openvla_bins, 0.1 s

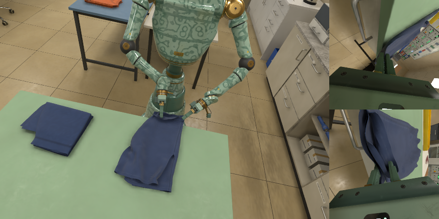R -21 38 1219, -4 100 -4, 3 -4 -100, 24. L 116 50 1226, -80 60 -2, 0 -5 -100, 4. Base. Camera 1756, 14 -66 -74

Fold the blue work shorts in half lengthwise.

129 126 128 128 128 128 57 128 128 128 128 128 128 0 128 128 128
